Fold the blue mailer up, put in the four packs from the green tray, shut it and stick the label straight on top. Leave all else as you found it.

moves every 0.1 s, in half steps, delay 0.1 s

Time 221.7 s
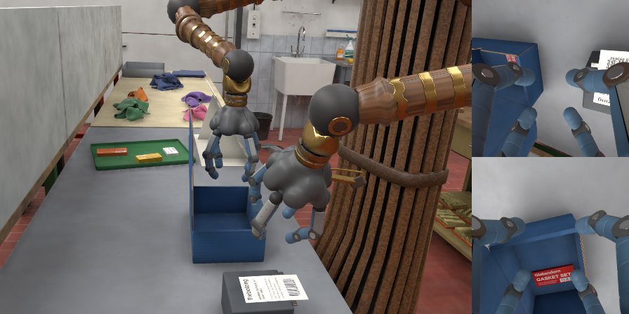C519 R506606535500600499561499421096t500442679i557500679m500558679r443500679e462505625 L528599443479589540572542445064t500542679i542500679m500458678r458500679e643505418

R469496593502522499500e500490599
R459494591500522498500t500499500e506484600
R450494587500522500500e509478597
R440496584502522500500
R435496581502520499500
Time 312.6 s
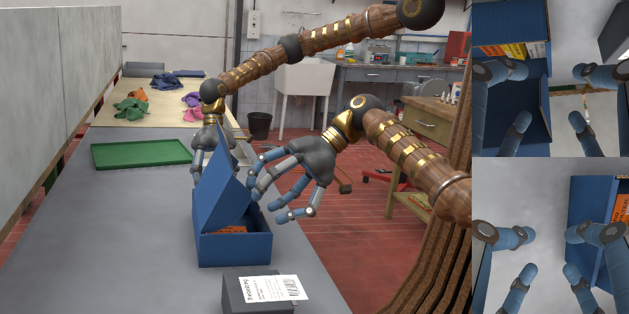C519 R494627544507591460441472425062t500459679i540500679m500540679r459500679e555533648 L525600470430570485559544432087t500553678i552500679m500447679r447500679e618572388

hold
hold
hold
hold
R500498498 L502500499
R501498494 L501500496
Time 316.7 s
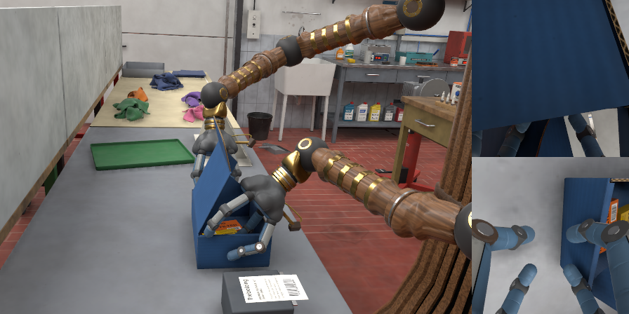C519 R495628539507591460440471425064t500458679i542500679m500542679r458500679e554534645 L500625471429565475561541433086t500553679i559501680m500448679r447500679e608578401

L513470491500502500500t500498500i495500499
L523458489i494499499
L533454490t500500499
L539454491502502499500t500501500
L545452493505502497500
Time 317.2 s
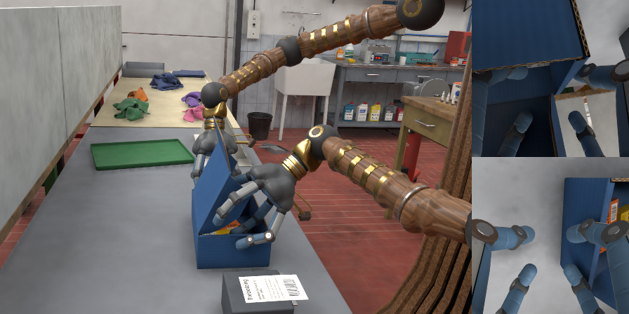C519 R495628539507591460440471426064t500458679i542500679m500542679r458500679e554534645 L506616469428566477560541432084t500552679i554500679m500448679r447500679e610576397

Rm501500500 L551452494505502497500
L557450495507500498500
Rm501500499 L563452495512496495500e525496483
L563456495515492491500t500502500i502500500m500497500r498500500
L541474502516486485500t500503500r497500500
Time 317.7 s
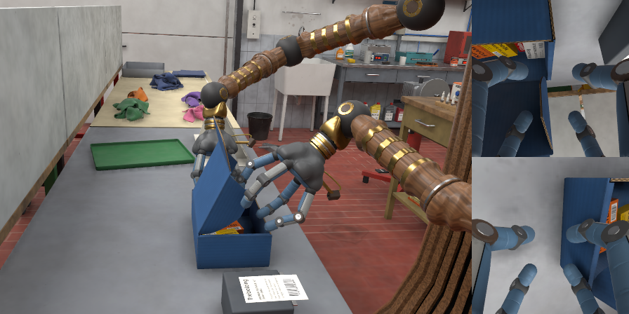C519 R495627539507591460440471426063t500458679i542500679m500541679r458500679e554534645 L521603468431570482562545435085t500552679i553500679m500448679r447500679e617574391

Rm501501500 L516496512515482481500t500502500r498500500
L504508516513480481500t500504500i504500500m500496500r496500500
L504510516511478482500t500502500i502500500m500498500r498500500
L507510514511480482500t500504500i504500500m500496500r496500500
Rm500502501 L507510512513480481500m500497500r497500500
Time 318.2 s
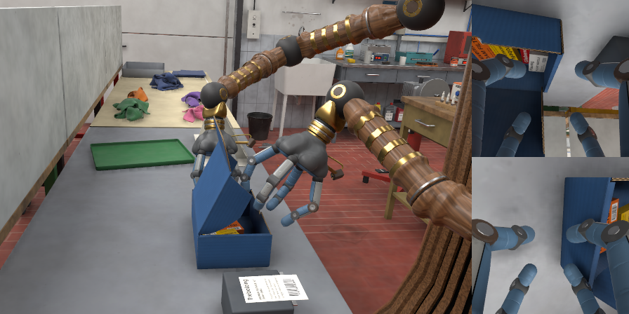C519 R495628539507591460440471425063t500458679i542500679m501541678r458500679e554534645 L526603471447583482579540454094t500557679i557500679m500443679r443500679e616582401

L510510511513480481500
L510512509511480482500
L510512509511482482500e484510533
L510514509513482482500e466484498
L510514509513480482500e453464474
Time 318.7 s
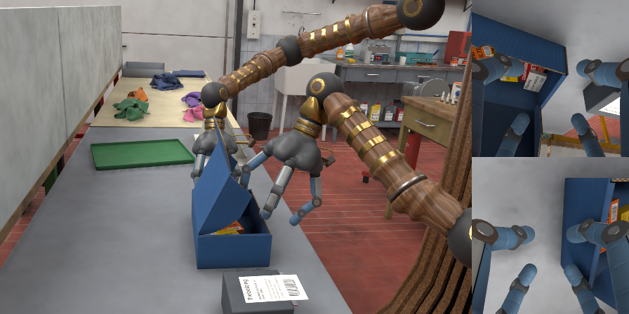C519 R495628539507591460440471425065t500458679i542500679m500542679r458500679e554534645 L529607475467593484592529474099t500559679i559500679m500441679r441500679e613588414

L509510506513480481500e455464474
L509510506513482481500e465472483
Rm499500500 L511510507513482481500e476482490
Rm500499500 L511510505515480481500e483488494
L511508505515480481500e486490497
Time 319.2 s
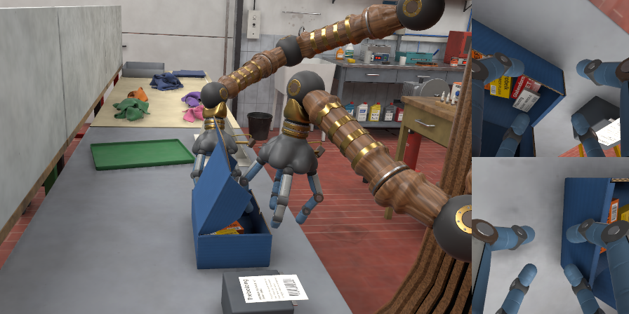C519 R495628539507591460440471425065t500458679i542500679m500542679r458500679e554534645 L532611477486599491599513495099t500559679i559500679m500441679r441500679e603580409

L511508505513482482500e490492500
L509506504513484482500e491496502
L506502501509490490500e496498501
L504500501503496497500
L502500499
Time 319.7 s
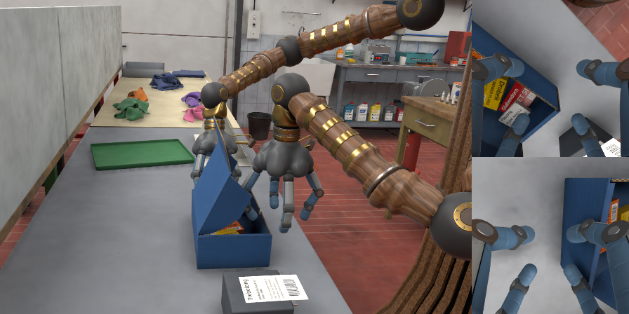C519 R495628539507591460440472425064t500458679i542500679m500542679r458500679e554534645 L534612479500600500600500509099t500559679i559500679m500441679r441500679e601579408

hold
L500504498
R501498496 L500528500e495486480
R502498492 L498552501500498500500e491472463
R502498490 L496562499500496500500e487466460
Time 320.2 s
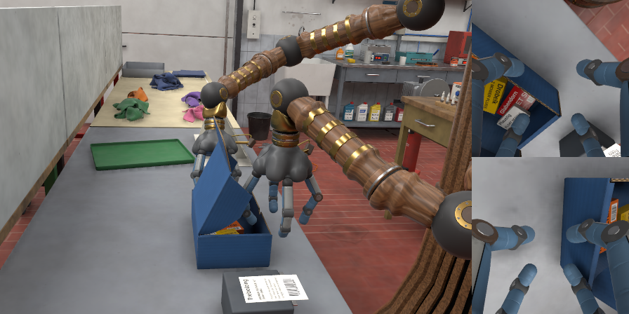C519 R495628539507591460440471425063t500458679i542500679m500541679r458500679e554534645 L534615479500600500600500509099t500559679i559500679m500441679r441500679e601578407

R502498490500502502500 L498564500502496500500e488466466
R501498494m500501500 L499556498502496500500e497484481
R502498499500500500500 L500546498e507502498
R502498499i500500501 L502536500e509508504
L502526500
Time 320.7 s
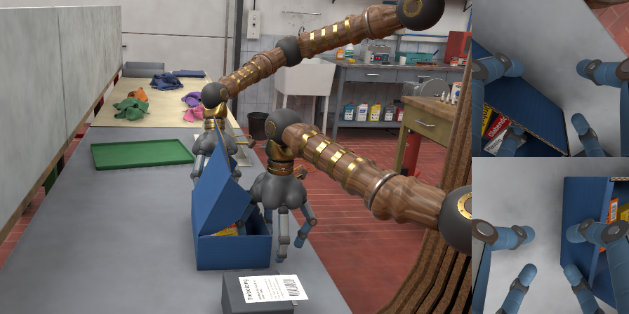C519 R495627538506591459439471426064t500458679i542500679m500542679r458500679e554534645 L533632479501600500599499513099t500559679i559500679m500441679r441500679e600573401

L501514502
L503510505
Ri500501500 L501508511m501498501
L502508517
L501508523m504497502
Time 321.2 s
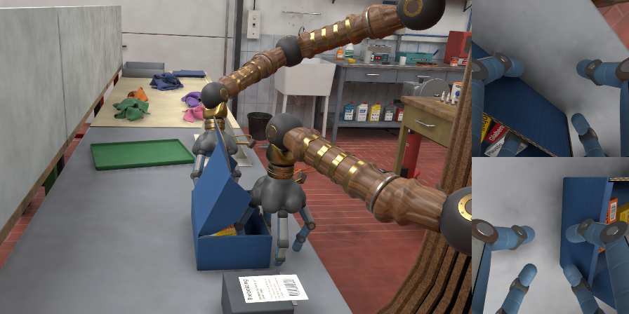C519 R495627537506591459439471426064t500458679i542500679m500542679r458500679e554534644 L532634480499600500599501513098t500559679i559500679m496442677r441500679e601574401

L502508527
Ri500501499 L501508529m506496503
Rm501500500 L501508529m507495503
L501508523m508495503
L502508519m509494503
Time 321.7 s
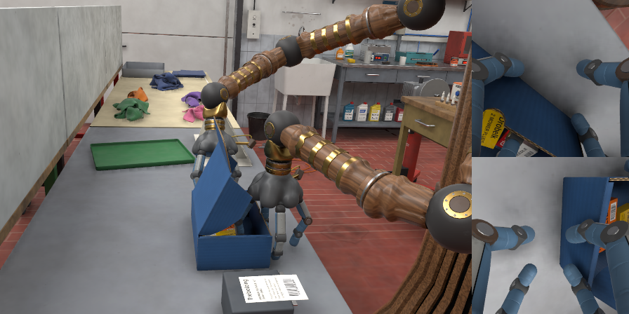C519 R495627537506591459439471426064t500458679i541500679m500542679r458500679e554534644 L531634486498600499599502514098t500559679i559500679m495442678r441500679e597575406

L503508513m510494503
Lm510494503
Lm511494502
Ri501500501 Lm511494502
hold
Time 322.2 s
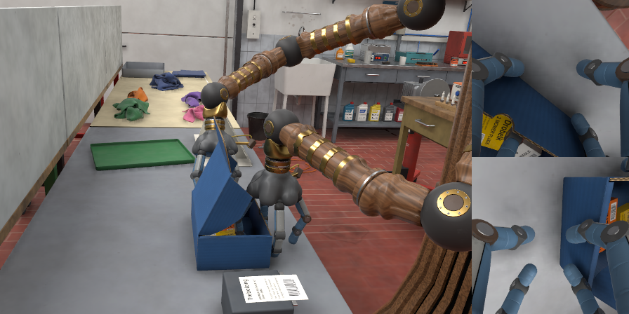C519 R495627538506591459439471426064t500458679i541500678m500542679r458500679e554534644 L531634489498600499599502514099t500559679i559500679m499441679r441500679e596575407

Lm506495501
Lm501500499
Lm500501499
R502496500 L503494497m499502499
R501490513 L504474493m495502499e492488492
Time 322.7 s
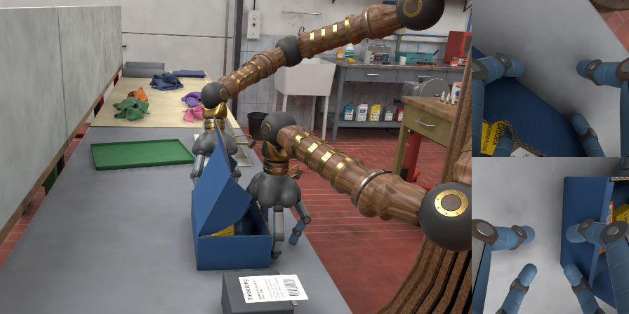C519 R495627538506591459439471426064t500458679i542500679m500542679r458500679e554534645 L531635489500600500599500513103t500559679i559500679m507437680r441500679e596575408

R499484522 L503454486m494502499e489484485
R497482528 L507440481e483470475
R498474524502500500500t500503500i497500500m500498500r502500500 L510432478m498501500e471446458
R496442507504500499500t500504499i494500498m499495499r504500499 L513428472e462422443
R496412493507500498500t500503500i497500500m499497500r502500500 L513432472502502500500t500498500i498500500m499503500r502500500e467420442
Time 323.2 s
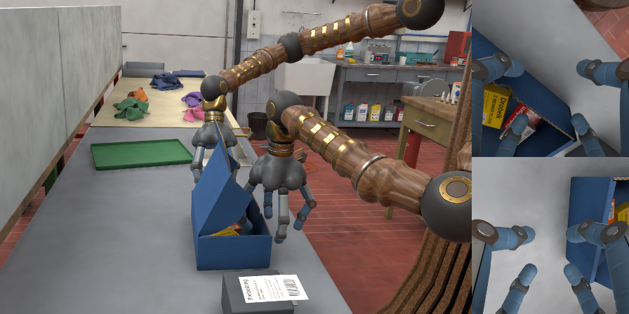C519 R494622544506592460439472426061t500460679i541500679m500541679r459500679e555531648 L532621485500600500599500513100t500559679i559500679m501440679r441500679e592568401

R495398486509498498500t500501500i498500500m500499500e469434492 L515452479509512504500t500496499i494500499m499504499r505500499e498448450
R496398484509498498500t500504499i495500499m500495499r505500499e466432486 L520472486515524506500t500490498i486500497m500513498r513500498
R496400484509500498500t500502500i498500500m500498500r502500500e467434482 L521478481517528508500t500499500i498500500m500501500r501500500
R496400483509500498500t500504500i495500500m500496500r504500500e468434478 L518478469518528511500t500492499i489500498m500512498r511500498
R495400478511498499500t500503501m500497501r503500501e466436469 L514478458518528509500t500500501i502500501m500500501r499500501
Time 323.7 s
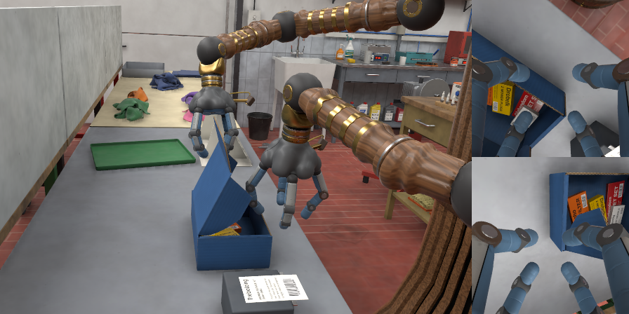C519 R492595540507594467439478424052t500464678i536500678m500536678r463500678e549514647 L537610480494599511600506495087t500553678i551500678m500447678r448500678e595556387

R495402472511498497500t500504500i496500500m500496500e464438460 L510478449518526509500t500495499i492500498m500508499r508500499
R495406464511498497500t500505500i495500500m500495500r504500500e461436449 L502482443518526509500t500486496i480500494m500519494r520500494
R496410458513498497500t500505500i495500500m500495500r505500500e459434440 L491488438518528509500t500496501i498500501m500502501r502500501
R497418446515498498500t500504500m500496500r505500500e457434425 L479496441516528510500t500496499i495500499m500506499r505500499
R500428432517498496500t500501500m500498500r501500500 L467508449516528510500t500504503i508500504m500494504r493500504
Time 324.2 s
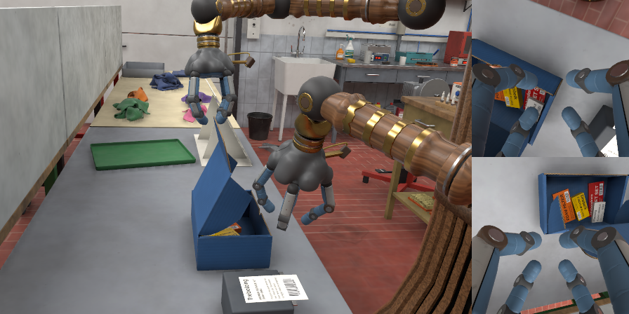C519 R491571533509597477440487421041t500470679i530500679m500531679r468500679e540495637 L537606467491596528595517473060t500541676i537500675m500462675r463500675e615553373

R504444418517498496500t500504498i494500497m500494497r506500497 L450518459518528511500t500500501i499500501m500500501r501500501
R506462409517500498500t500501500i499500500m500499500r502500500e457462382 L440530469518526511500t500494499i491500498m500508498r509500498
R509480403517500498500t500503499i496500499m500496499r504500499e462476377 L432540483516526510500t500497501i500500501m500500501r501500501
R514494402515498498500t500505498i493500497m500493497r508500497e469486375 L432542493514524510500t500492498i491500497m500510497r510500497
R516508403513498497500t500499501i502500501m500501501r499500501 L459528500509514506500t500502501i505500502m500496502r495500502
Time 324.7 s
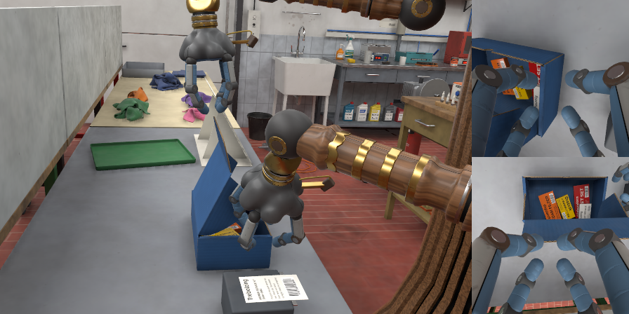C519 R492558507513599495440504420032t500474678i525500678m500526678r474500678e528482609 L520613457493588547581532452059t500540678i538500677m500462677r462500678e618554373

R515510413513498499500
R514506452t500496502
R507500487 Li503500501m500497501
Rm500501500
hold
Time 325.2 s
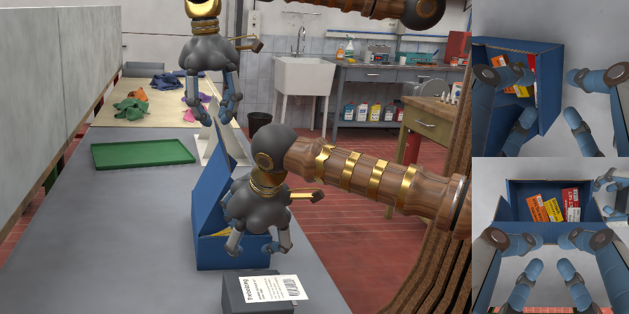C519 R494560492514599503442510420035t500473679i527500679m500527679r472500679e525482587 L517616457493586550579535450064t500542679i541500679m500459679r459500679e615556375

hold
R504502501 L500500500
R508518502 L502510500
R511536505e498520500 L501520502
R513548507500502502500e498518500 L501524504
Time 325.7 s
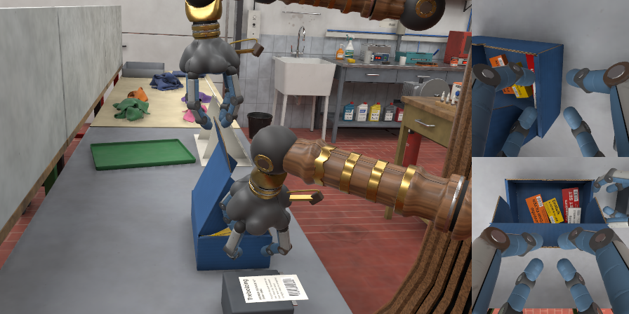C519 R494562493514599502442510419035t500472679i527500679m500527679r472500679e525483588 L517617457493587550579535450064t500542679i541500679m500459679r459500679e615556375

R515550508t500501500r501500500 L501522504
R517550506499500504500 L501514502
R516550504499500506500
R508550502499500506500i499500500m500499500
R501546502499500506500t500501500m500498500r501500500 Lm498501500
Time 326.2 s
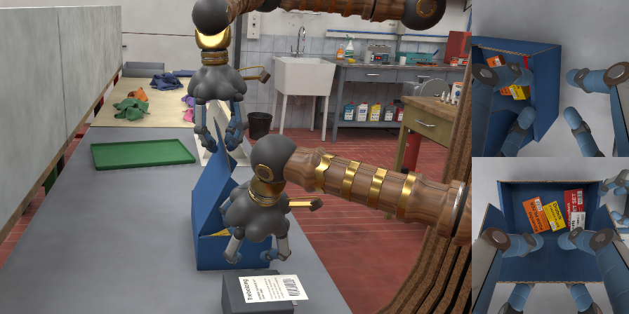C519 R498577493511599502441508420034t500473679i527500679m500527679r473500679e525489590 L517620457493586551579536450065t500542679i543499678m502457679r459500679e616558376

R497540503498500508500t500503498i496500498m500496498r505500498e500518502 Lm497501500
R493534502498500510500t500501500i499500500m500499500r501500500e500508500
R484512500497500520500 Li498502501m496502501
R474488498495500530500r499500500
R470478497494500533500r499500500 Li497502501m496502501
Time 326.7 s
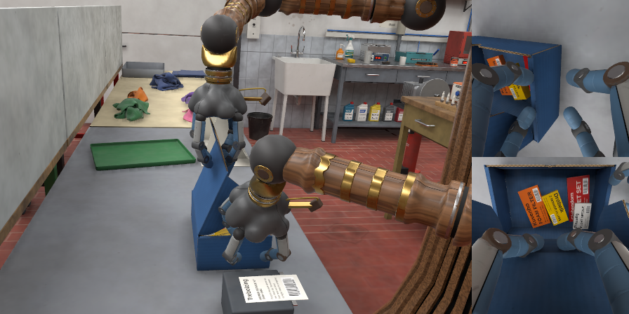C519 R495585493498600500440499420032t500474679i526500679m500526679r475500679e525492591 L517620457493586551579536450065t500542679i543499679m502458679r459500679e616558376

R467480498494500533500
R464484497496500534500e501476502 Lm495502500
R462488497496500534500e502474500
R460490496494500533500 Li498502500
R460494496493500535500t500501499i499501500r500500501
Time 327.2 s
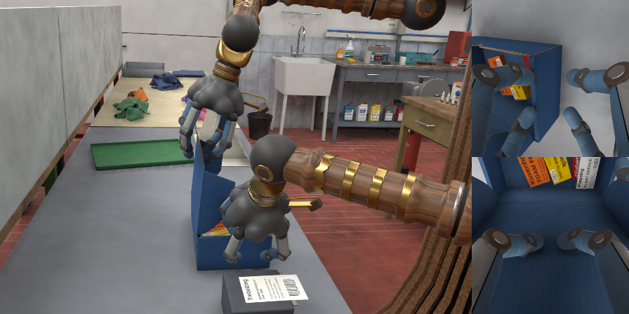C519 R484581491467594495444477420033t500473680i527499679m500526679r474500678e525485593 L517620457493586551579536450065t500542679i542499679m501458679r459500679e616558376

R457500498495500536500 Li498503500
R458504496495500536500i497502499 Lm495502500
R458512496495500536500r501500500e497518487
R456516495493500537500i495503498e497524487
R456522495493500537500
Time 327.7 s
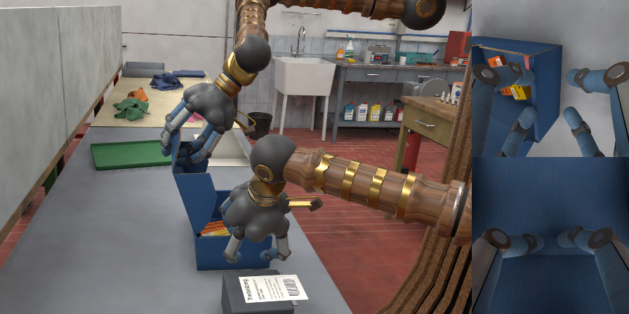C519 R470582489439579491455457422032t500474679i528498680m500526679r474500679e525486592 L517620457493586551579536450064t500542679i542500679m501458679r459500679e616558376

R460528496495500536500i495504498r501500499
R461534499495500536500 Lm495501500
R466538498495500538500e500566475 Lm494501500
R472540497494500533500t500499501i501499501e502566476
R476540498495500530500i502498501m501499500e504564476
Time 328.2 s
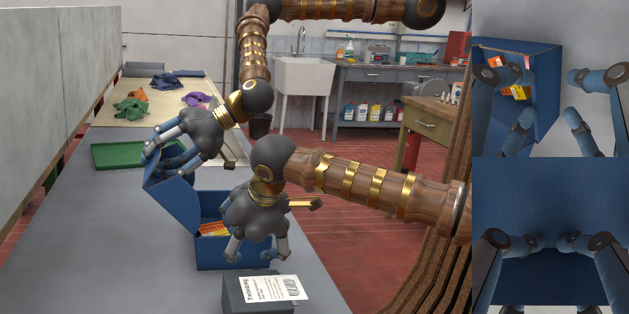C519 R459589488417554488472441424031t500475678i523502678m499526679r474501679e524499588 L517620457493586551579536450064t500542679i542500679m500458679r459500679e616558376

R479542501495500528500r501499500e505560479
R485534501497500522500i502499500
R500506502500500500500t500497502
R511476505503500478500t500496502i501500500r501499499
R519462507503500470500m501499500e495438521 Li498503501
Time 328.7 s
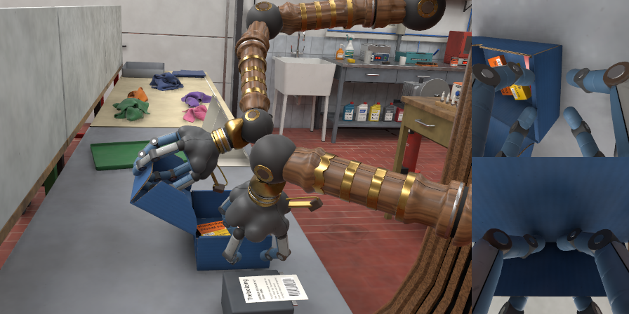C519 R455595487411544487479437425031t500476679i526500678m500526679r474500679e525509584 L517620457493585551579536450064t500542679i542500679m500458679r459500679e616558376

R521462505504500466500t500496501r500499500
R521466505504500466500 Lm494501501
R521470505504500466500i501500500m501500499r499499500
R521472505505500464500r499499500e501452504 Le491500504
R524474504505500464500t500498500i502500500m501502500r498500500e501454502 Li499503500
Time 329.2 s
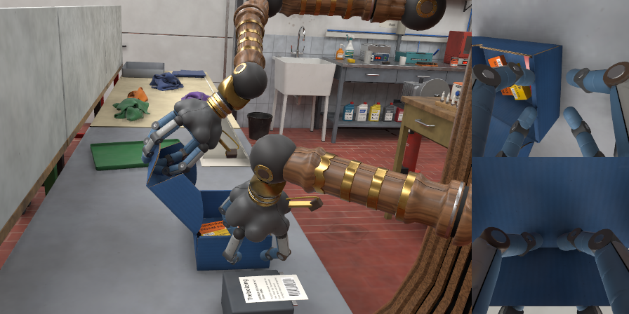C519 R461586488429570489462449423034t500472680i526500679m501525679r474499679e524494589 L517620457493585551579536450064t500542679i541500679m500458679r459500679e616558376

R526476504506500467500e502464500
R526478504507500465500i502500500m500503500r498501500e502474500 Lm494501500
R528480505505500464500t500500499m500503500e501482496
R527478507504500466500t500500499i503500500m499503500r497500500e501484496
R528464505504500476500r498500500e502478499
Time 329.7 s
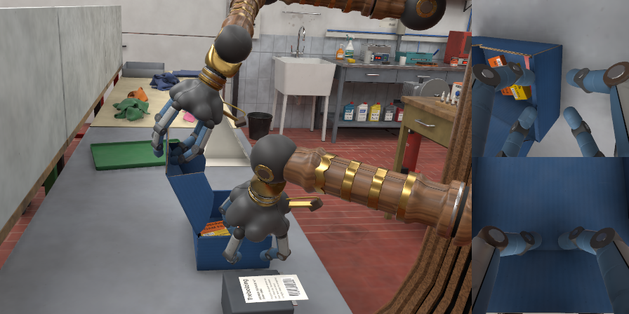C519 R469581489454589493448467421039t500470679i528500679m501529679r472500679e525484590 L517620457493585551579537450064t500542679i542500679m500458679r459500679e616558376

R528448505501500486500t500498500i503500500m499503500r497500500e503472503
R527440507500500490500e504470507
R525440506500500492500t500497500i503500500m500503500r497500500e505468505 Li499503500
R528442505502500492500e505472505
R528442505502500492500t500497500i503500500m500503500r497500500e505474503 Lm494500500
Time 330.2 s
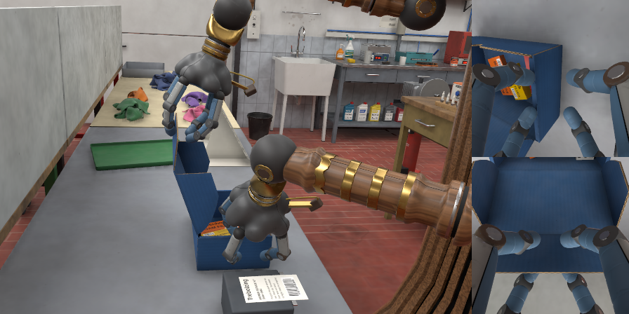C519 R476567490464593494445474420045t500467679i532500678m500533679r468500679e526475592 L517620457493586551579537450064t500542679i541500679m500459679r459500679e616558376

R525442506502500492500m500502500e506472501 Li500503501
R523444506502500492500e506474501
R514466503
R506490501 Lm493500501
R501500502 Li500504501
